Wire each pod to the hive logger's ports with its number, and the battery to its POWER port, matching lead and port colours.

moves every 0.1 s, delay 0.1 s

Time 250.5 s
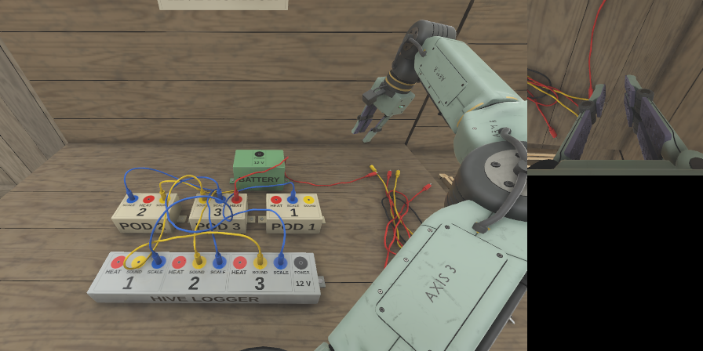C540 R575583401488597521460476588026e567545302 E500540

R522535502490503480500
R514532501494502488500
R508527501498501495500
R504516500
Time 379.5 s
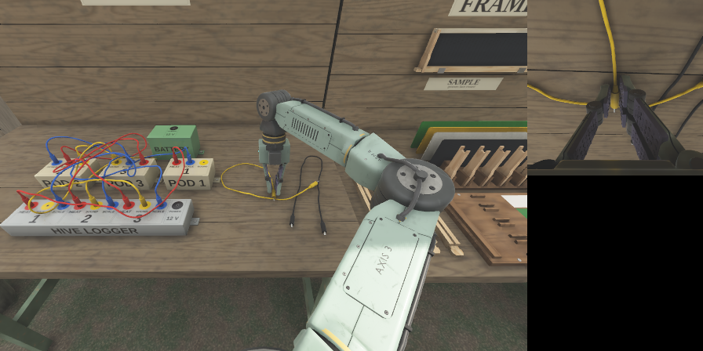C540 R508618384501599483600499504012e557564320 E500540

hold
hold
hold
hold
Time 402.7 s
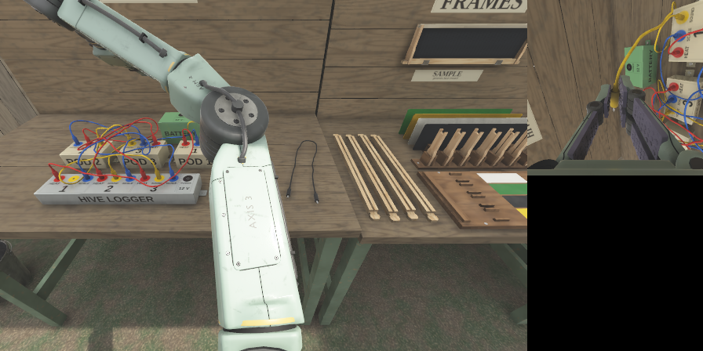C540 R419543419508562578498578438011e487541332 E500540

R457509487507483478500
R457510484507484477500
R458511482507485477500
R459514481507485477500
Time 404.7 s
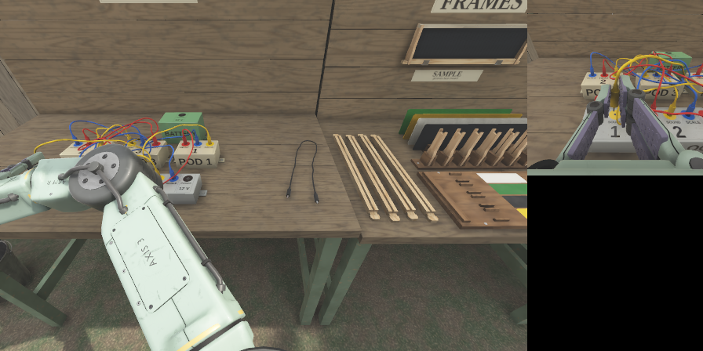C540 R357585369499518598600500501011e446558320 E500540

hold
hold
hold
R500500501
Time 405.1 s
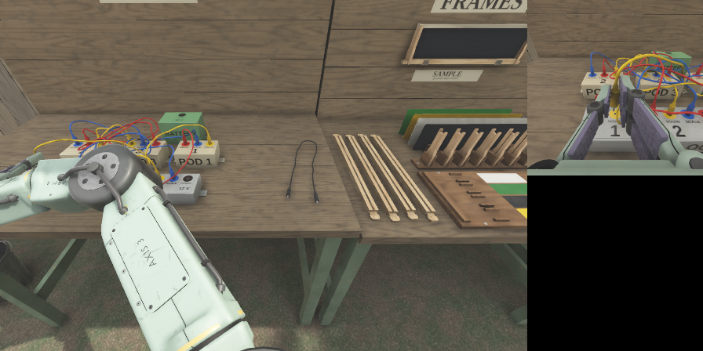C540 R357585369499518598600500501011e446558320 E500540

hold
R500500501
hold
hold
hold
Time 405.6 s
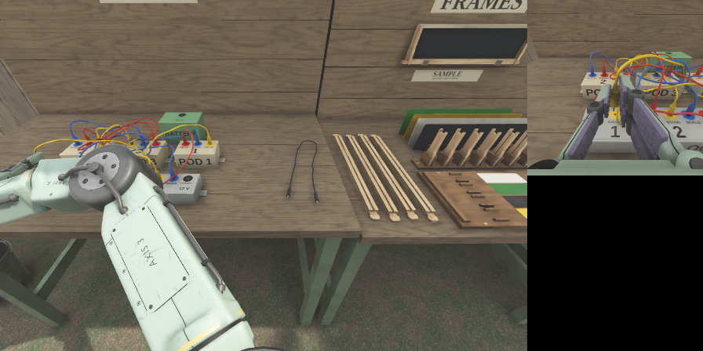C540 R357585369499518598600500501011e446558320 E500540

R498506501500500498500
R497513502500500497500
R497517503
R498518502500499498500
R499517500
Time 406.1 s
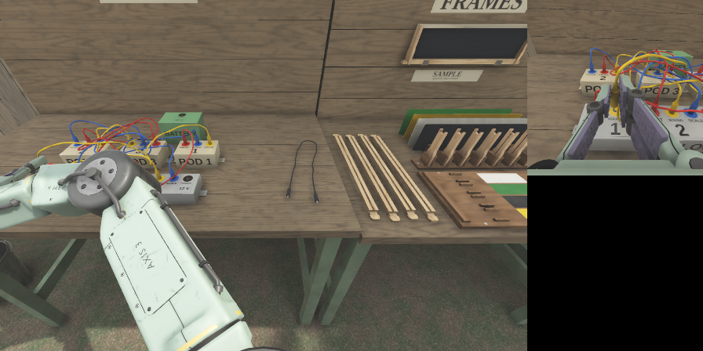C540 R356589370500518598600498501011e444560319 E500540

R499516500
R499516500
R500515500
R500512500
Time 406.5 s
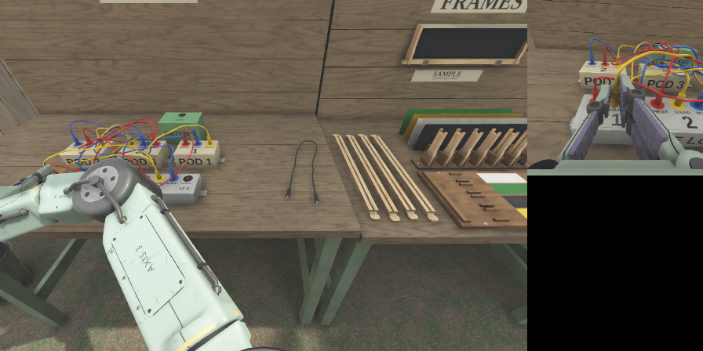C540 R355597371499518598600496502011e443565320 E500540

R500510501
R500506504
R501502509
R502500511e501498501
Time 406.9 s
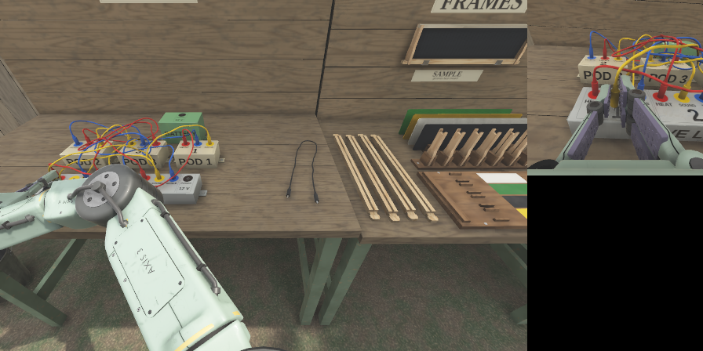C540 R356601371499518598600496502011e443567320 E500540

R502500511
R501499511
R501499511
R501500511
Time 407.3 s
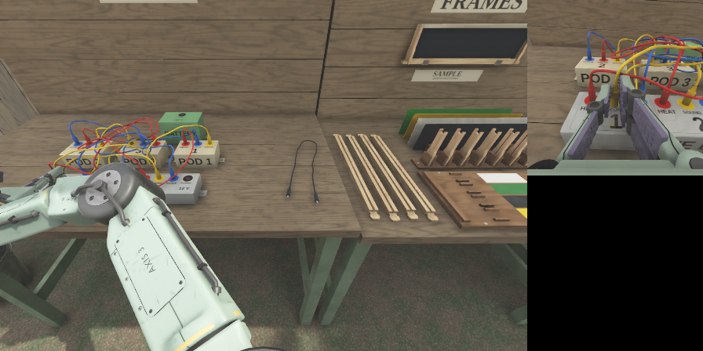C540 R356601376499518598600496502011e444567320 E500540

R501500511
R501500511
R501500510
R501500506
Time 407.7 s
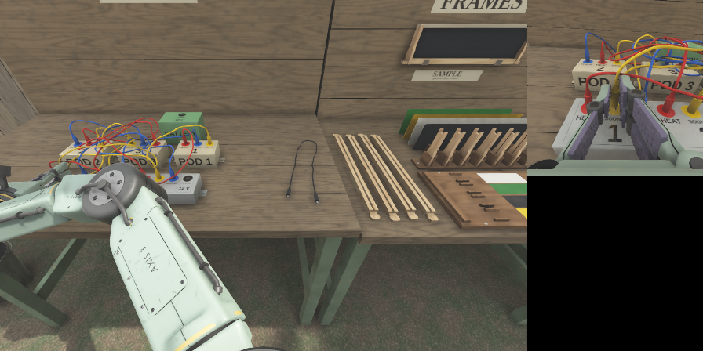C540 R356601381499518598600496501011e444567321 E500540

R501501502
R500504501
R500507500
R500506500
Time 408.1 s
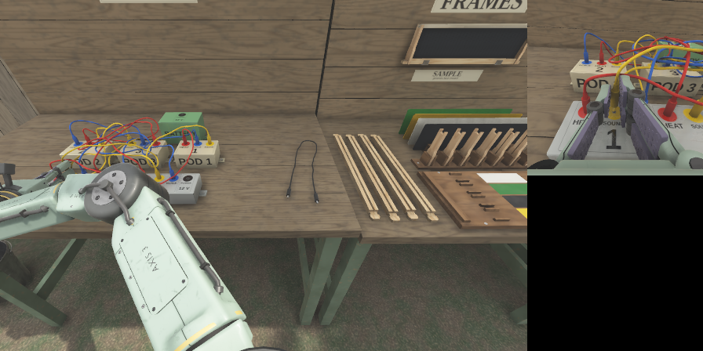C540 R357601382499518598600496502011e445568321 E500540

hold
hold
hold
R500506501
R500511501498499500500
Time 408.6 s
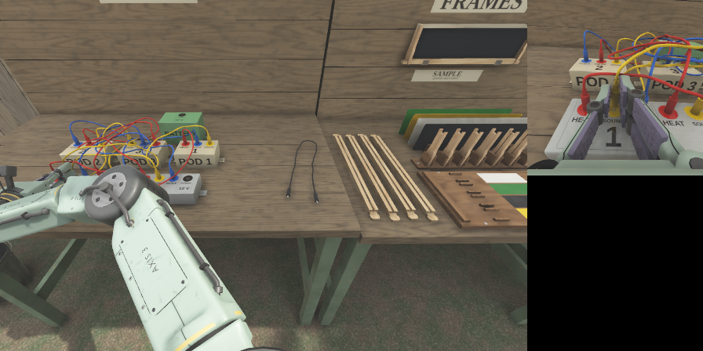C540 R357602382499517598600496501011e444569321 E500540

R500516501496499500500
R500518501495500500500
R500519501
R500514501
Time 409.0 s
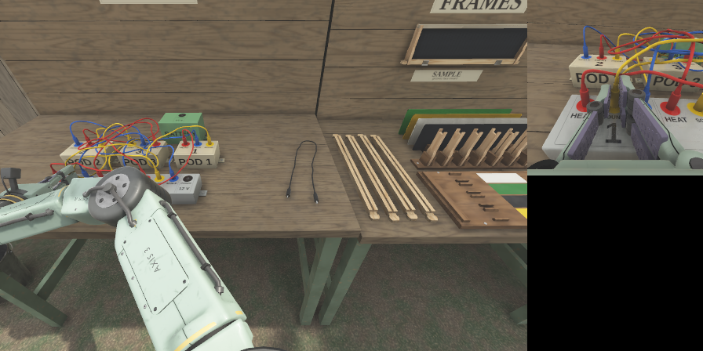C540 R357605383499519598600497502011e445570322 E500540

R500507500499500499500
R500501500501500499500e499496499
R500499500501500500500
hold
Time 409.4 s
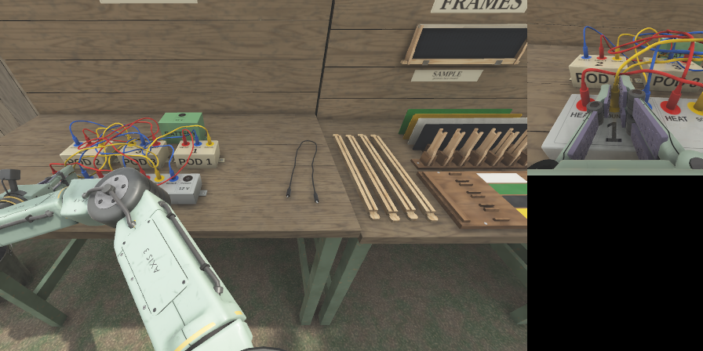C540 R357605382499517598600496502011e445570321 E500540

hold
hold
hold
R500499500500500500515
hold
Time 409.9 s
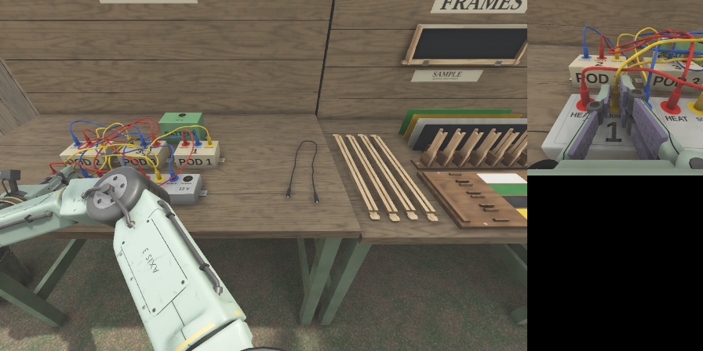C540 R357605382499518598600497502011e445570321 E500540

R500499500
hold
hold
hold
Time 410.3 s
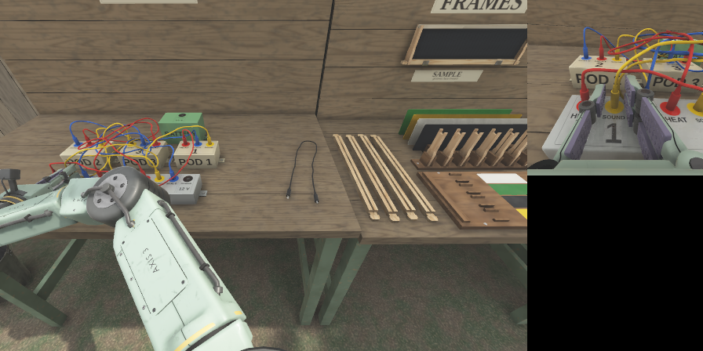C540 R357605382499518598600497502026e445569321 E500540

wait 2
R501495488
R505488476
R516477468500500502500
R530470467500501505500e524472511
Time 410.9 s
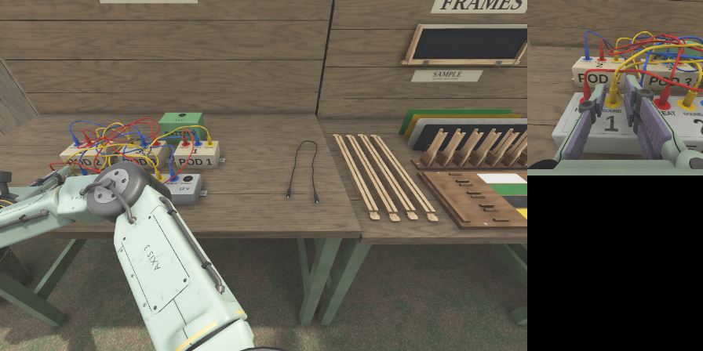C540 R359601375498517598600497502026e446567322 E500540

R545470477500502507500e536470516
R555475489500502507500e546474519
R562480499500502507500e553479520
R562486503500502506500e555483517
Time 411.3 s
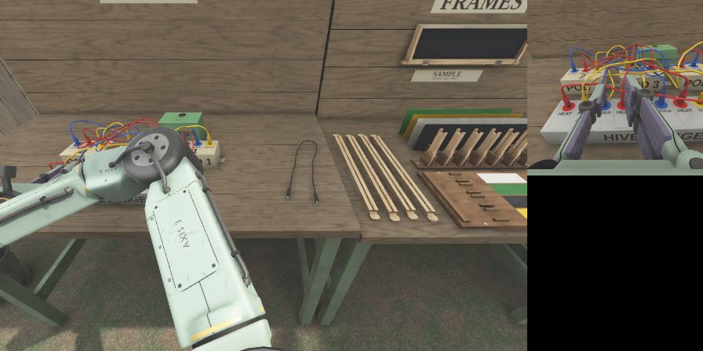C540 R378589367497517598600507501026e461555329 E500540

R563489506500502506500e556485513
R563492508500502505500e558487509
R565494509500502505500e561488505
R564495508499502504500
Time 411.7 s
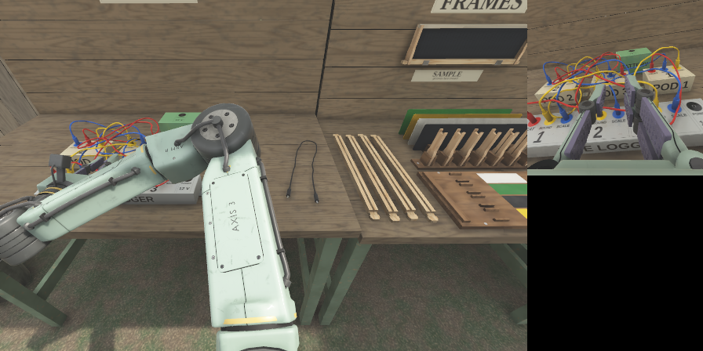C540 R405585369497517599599515500026e486548335 E500540

R564497508496502504500
R565497509493502504500
R566498510488502504500
R565499510483501503500e582509479
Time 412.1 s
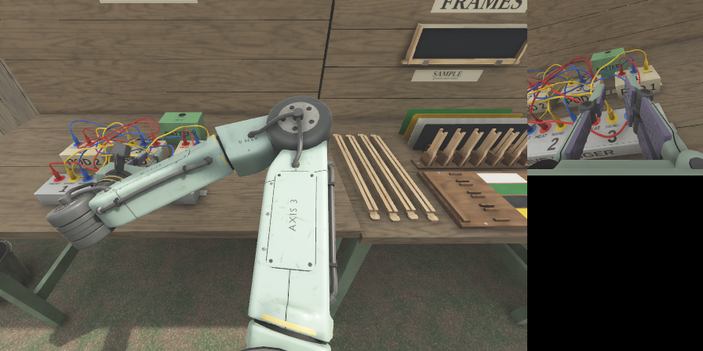C540 R432583373498524597598521497026e514545333 E500540

R564499510480501502500e580521475
R562500510480500502500e571523469
R564501509479500501500
R563502507477500500500
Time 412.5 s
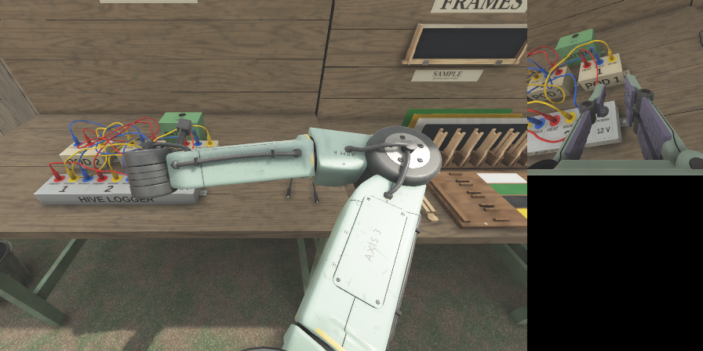C540 R460583377497551586597522490026e548552323 E500540

R562504507476499500500
R561505509474499500500
R561507509472499499500
R558509509471499499500e510499487
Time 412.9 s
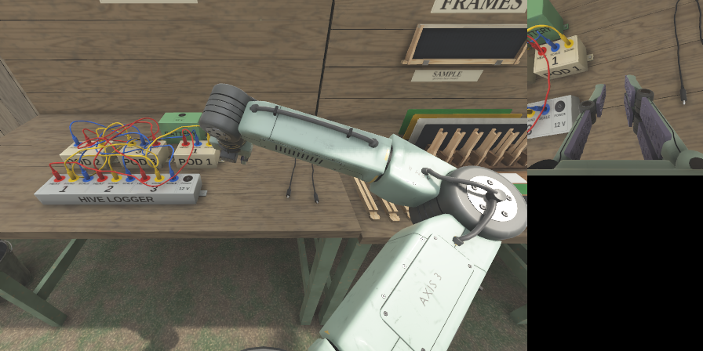C540 R487585381496579561597517484026e567558308 E500540

R551511508471499499500e501493496
R546511507472499499500e494495506
R541514507471499499500e487499516
R535517507472499499500e481496521
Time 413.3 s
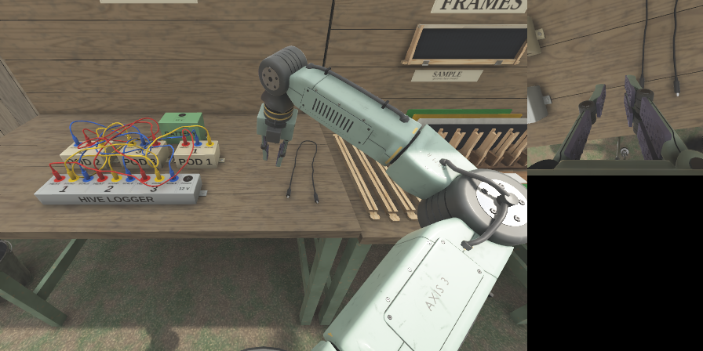C540 R508590384496597523598509480026e569558305 E500540

R527519506474499499500e478492521
R518518504479499499500e478490519
R511520503486500499500e484497515
R507520502493500499500e494505507
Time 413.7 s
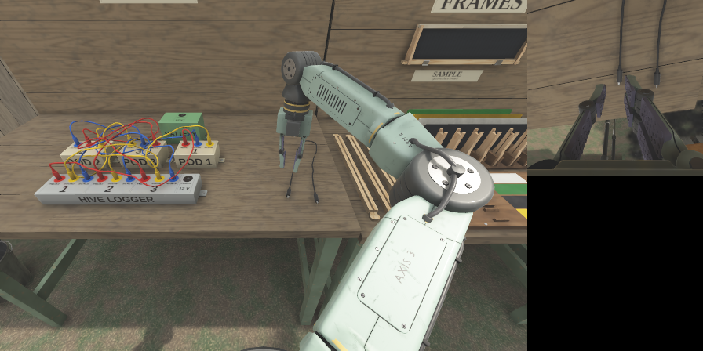C540 R519597386496599487598502480026e561555314 E500540

R504514501
hold
hold
hold
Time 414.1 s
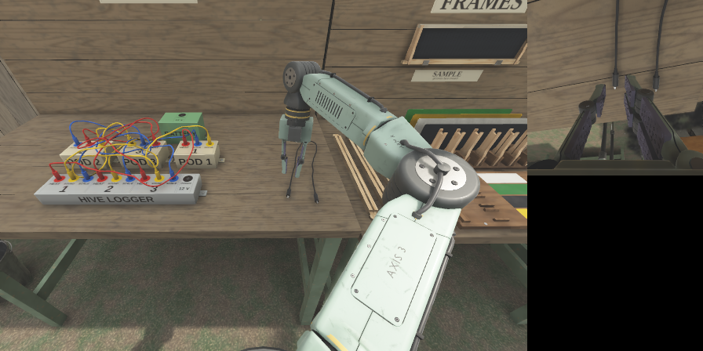C540 R520602387496598483598500480026e559557316 E500540

R500516497500501500500
R500532495500502500500
R500536496e508516497
R500528499
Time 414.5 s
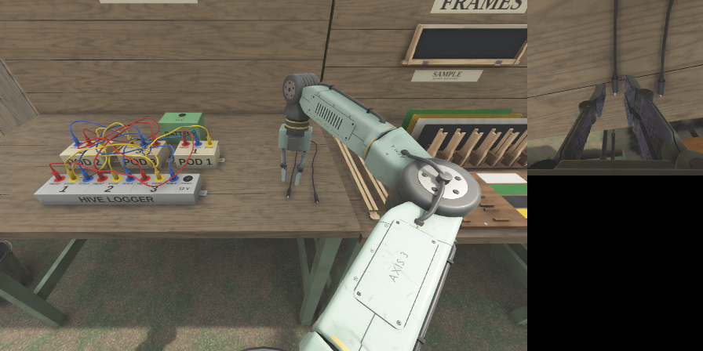C540 R520611385496598483598500478026e561561315 E500540

R500519500
R500514500
R500507500
R500502500
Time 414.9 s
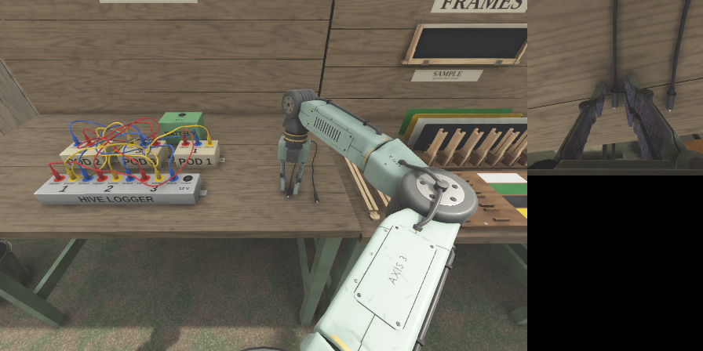C540 R520618385496598483598500478026e562565315 E500540

hold
hold
R500501500500500500474
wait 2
R499501500
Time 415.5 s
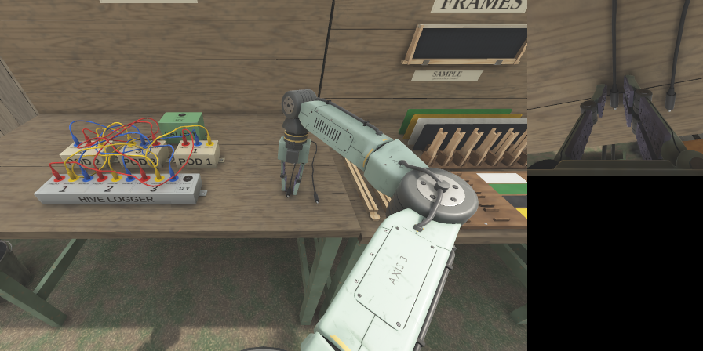C540 R520618385497599483598500478020e563565315 E500540

hold
hold
hold
hold
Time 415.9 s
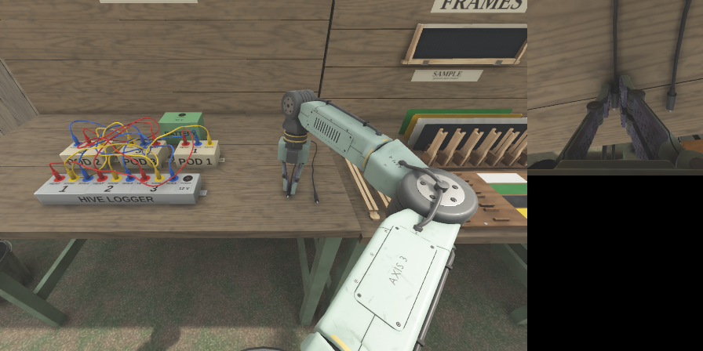C540 R520618385496599483598500478011e563565315 E500540

hold
hold
R500488500
R499473500e497486499
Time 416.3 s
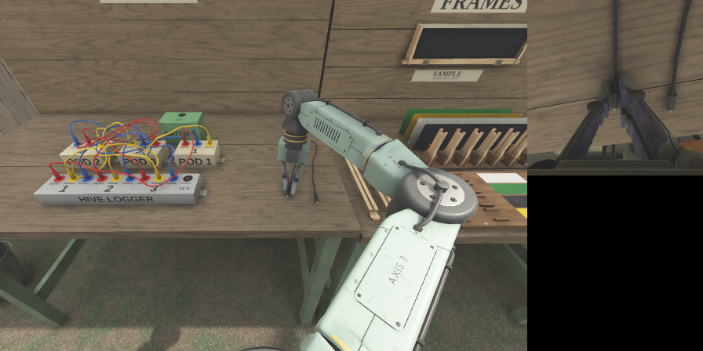C540 R520618385496599483598500478011e563565315 E500540

R496456500503501503500e500479494
R492447500507502508500e505480489
R489445500512503514500e514487481
R485450500516504519500e521497476
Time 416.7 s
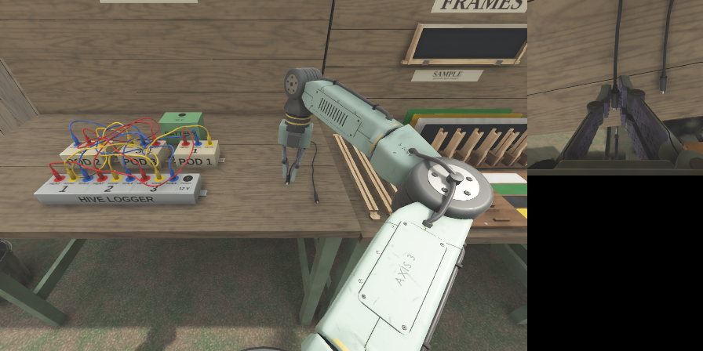C540 R518602385491599488597506477011e563558312 E500540

R483457500517504521500e524507474
R480462500518504522500e524515474
R478468500518504521500e522521476
R476471500518505521500e520524477
